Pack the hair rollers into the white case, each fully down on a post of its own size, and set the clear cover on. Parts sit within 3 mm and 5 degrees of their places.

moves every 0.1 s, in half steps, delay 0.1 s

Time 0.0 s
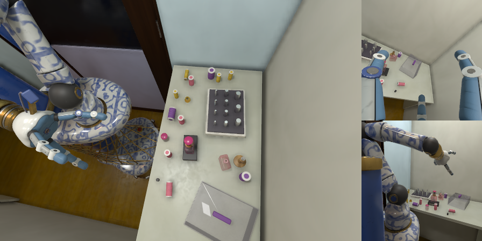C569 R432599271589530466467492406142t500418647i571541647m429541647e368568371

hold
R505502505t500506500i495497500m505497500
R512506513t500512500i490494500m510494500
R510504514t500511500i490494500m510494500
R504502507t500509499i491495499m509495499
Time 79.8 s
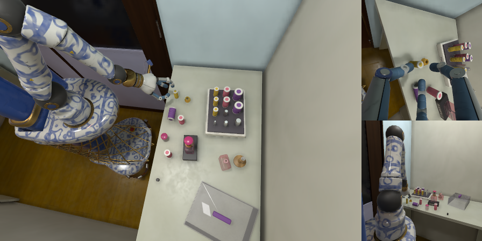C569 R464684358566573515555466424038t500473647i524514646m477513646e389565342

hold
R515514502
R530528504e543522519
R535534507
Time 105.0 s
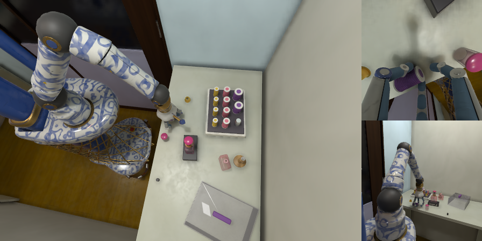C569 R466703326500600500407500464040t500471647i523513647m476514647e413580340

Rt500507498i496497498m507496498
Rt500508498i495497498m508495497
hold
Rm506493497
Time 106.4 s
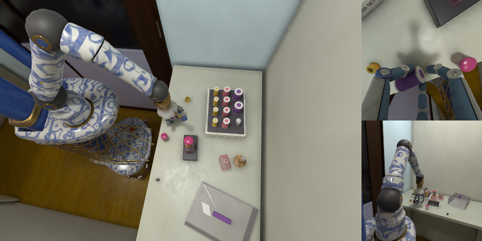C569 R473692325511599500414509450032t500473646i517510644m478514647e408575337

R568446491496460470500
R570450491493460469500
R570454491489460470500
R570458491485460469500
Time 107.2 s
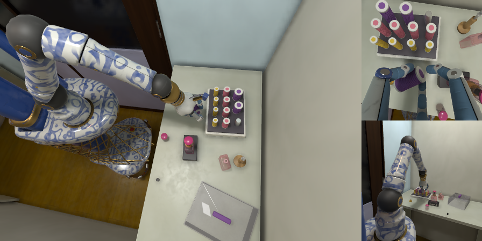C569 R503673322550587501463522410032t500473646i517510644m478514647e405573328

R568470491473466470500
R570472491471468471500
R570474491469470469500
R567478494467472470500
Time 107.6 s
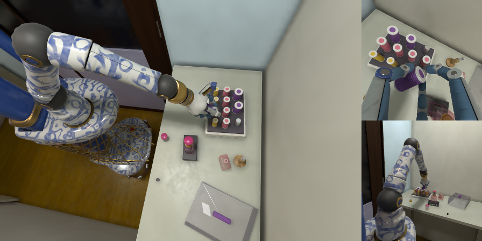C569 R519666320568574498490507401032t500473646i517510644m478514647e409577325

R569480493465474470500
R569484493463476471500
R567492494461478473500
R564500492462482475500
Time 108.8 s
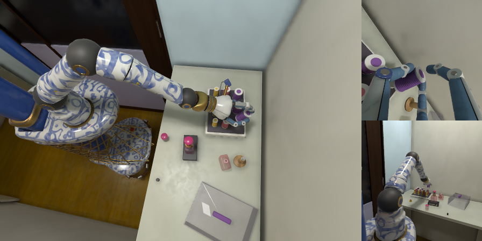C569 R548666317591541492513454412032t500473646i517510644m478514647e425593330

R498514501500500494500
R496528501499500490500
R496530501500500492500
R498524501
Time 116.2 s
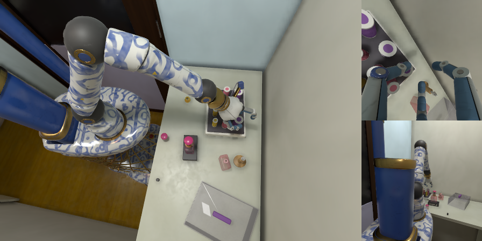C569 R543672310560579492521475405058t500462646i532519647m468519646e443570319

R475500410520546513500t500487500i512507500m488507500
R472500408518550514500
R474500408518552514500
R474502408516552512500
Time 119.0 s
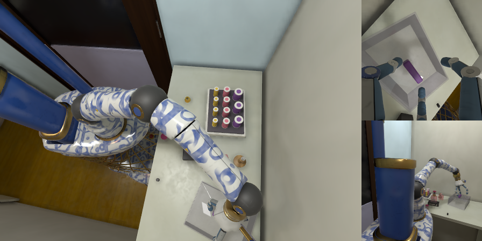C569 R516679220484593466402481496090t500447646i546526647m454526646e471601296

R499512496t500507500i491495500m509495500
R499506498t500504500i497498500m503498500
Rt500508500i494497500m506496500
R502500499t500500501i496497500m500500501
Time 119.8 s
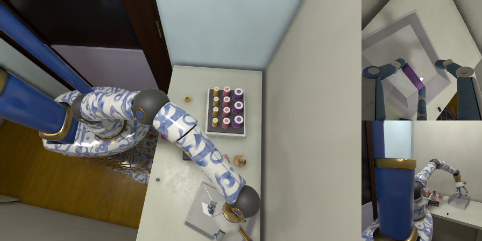C569 R516682219484593466402481496073t500452647i534519647m459524647e471602296

R500490500t500507499i494497498m508495498
R500476500t500510499i492495498m512493498
R499452504i493496498
R501432512500496500500t500511499i493496499m511491498
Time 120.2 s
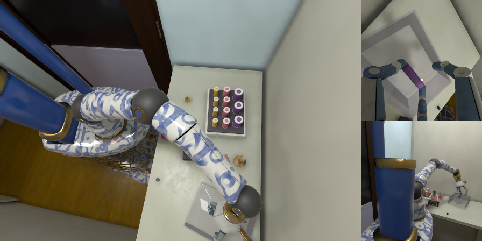C569 R516677219484593466402481496064t500455647i526515645m463525647e470600296

R506416527500488500500m509489497
R509412545500480500500
R509416562500474500500t500510498
R510426572502468499500
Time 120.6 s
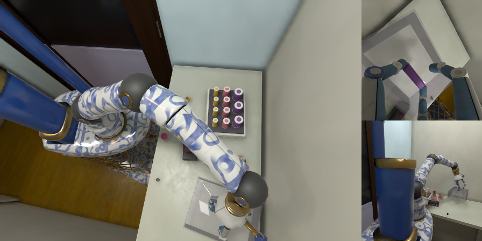C569 R518659228489593464403482482060t500456647i522513644m464525646e464589303

R513434582502464501500m509488498
R514442587501460502500
R515452591500458500500
R516458593500456500500m509487498
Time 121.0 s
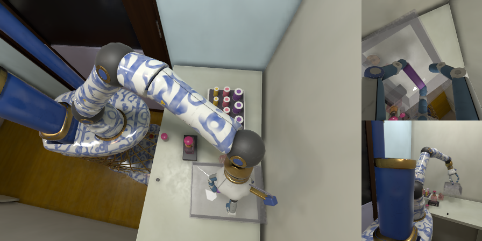C569 R522647247501593462413482454060t500456647i522513644m463525647e453577314

R516464595501456502500
R517470597501454502500
R515474598502452501500
R516476600502452499500
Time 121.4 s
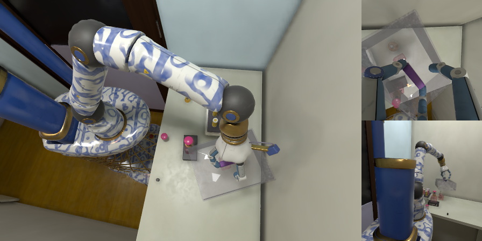C569 R526640269513593465435481426060t500456647i522512644m462524647e443570320

R517482599502452499500
R518486601502450501500
R518490601501450502500
R518494601500450500500
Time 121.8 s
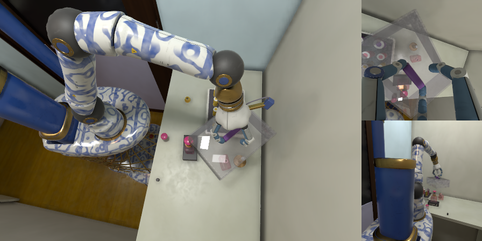C569 R530637294526593473472481406060t500456647i522512644m462524647e435566323

R518500601502450499500
R517504599502450499500
R517512597502452499500
R517520597502452499500m509487497
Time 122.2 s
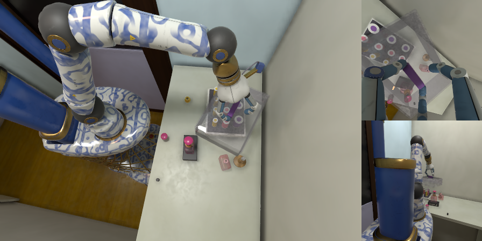C569 R534639316535593485508481402060t500456647i522512644m462524647e433565325

R515532591501454502500
R515542583501458502500
R512550563502470499500
R507550540502480499500
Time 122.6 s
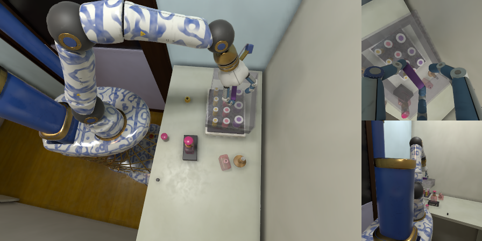C569 R537648331537593494533481408060t500456647i522512644m462524647e436567328

R503538520
R500526506502496499500
R498510501
R498500499500500500500
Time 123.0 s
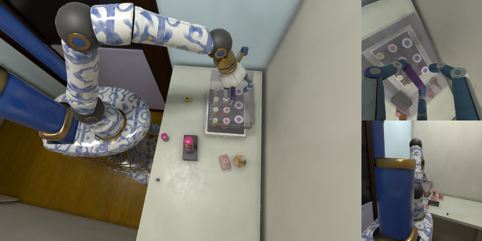C569 R538654334538593497538482409060t500456647i522512644m462524647e438568328

hold
hold
R498504499
R494512500
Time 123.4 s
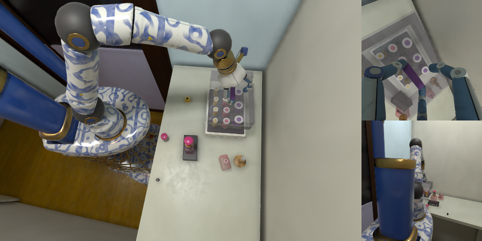C569 R537654334538593496537481409060t500456647i522512644m462524647e438568328

R494524502501500498500
R494534502
R496542499
R498544501
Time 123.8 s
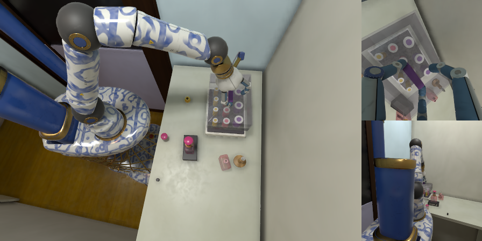C569 R536662334539592497537481409060t500456647i522512644m462524647e439569329

R500542500
R500536500
R499528498
R498522499
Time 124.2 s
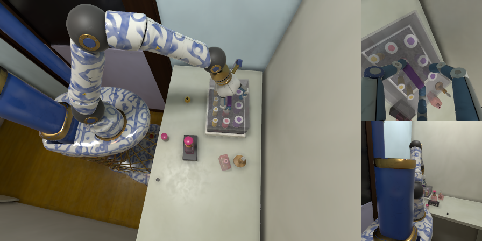C569 R537670334539592497537481409060t500456647i522512644m462524647e443571330

R498514501
R498512501t500508499m508492499
R500510500t500503500m502497500
R500506500t500499500m499500500
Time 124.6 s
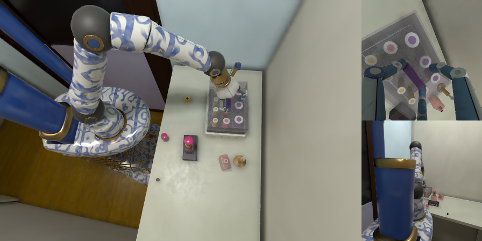C569 R537674334539592497537481409061t500455647i522512644m461524647e444572331

R500502500t500499500i501501500m499500500
Rt500498500i502501500m499500500
Rt500498500i503502500m498501500
Rt500494500i508504501m495502500
Rt500490500i518510502m490504500
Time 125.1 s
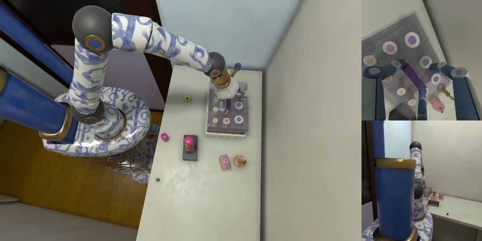C569 R537674334539592497537481409069t500451647i526515644m458526647e444572331

Ri520512502m492503500
Rt500497499i516510501m496501499
Rm501499499
Rt500502500
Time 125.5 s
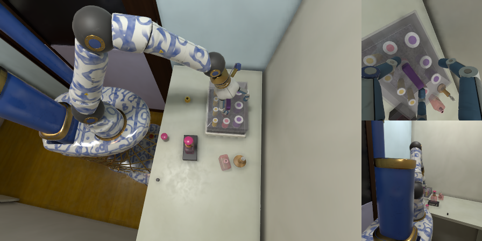C569 R537674334538592497537481409093t500445646i545526646m452528647e444572331

Ri502501500
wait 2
R500496500
R498492501
R496482501
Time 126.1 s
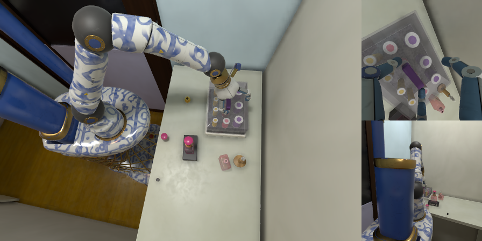C569 R537673334538592497537482409093t500446647i547527646m453527646e444572331

R494468500
R488450501
R482438501
R473430501
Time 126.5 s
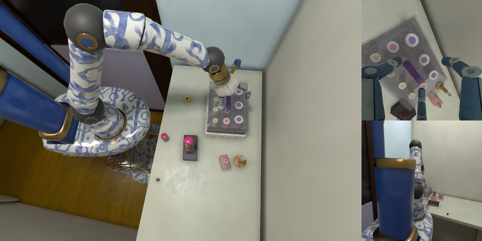C569 R534665335539592497537482409093t500446647i547527646m453527646e438568329

R468430503
R466438503
R469452502
R480468502
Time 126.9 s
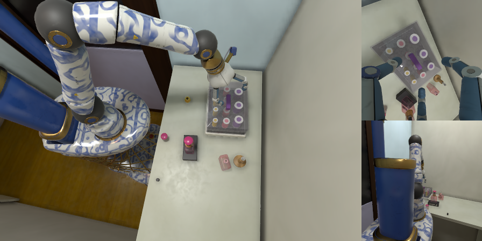C569 R527650335539592497537481409093t500446647i547527646m453527646e427563326

R488480501
R494492502
hold
hold
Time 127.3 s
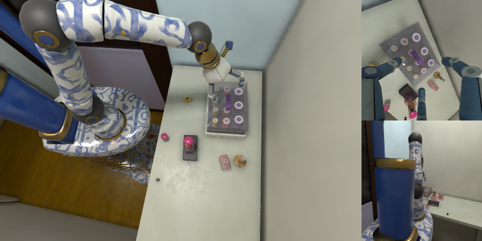C569 R525647336539592497537481409093t500446647i547527646m453527646e425562326

hold
hold
hold
hold
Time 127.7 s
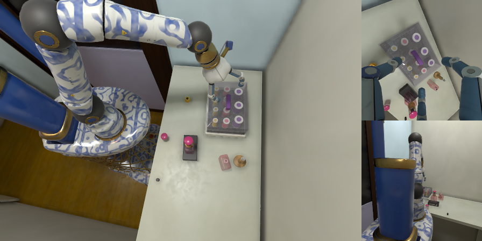C569 R525648336539592497537481409093t500446647i547527646m453527646e425563326

hold
hold
hold
hold
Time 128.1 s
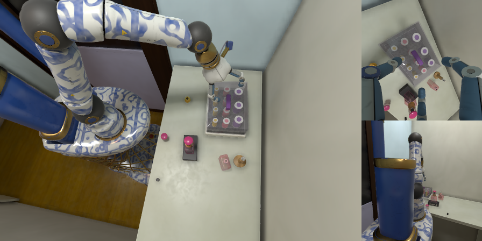C569 R525648336539592497537481409093t500446647i547527646m453527646e425563326

done
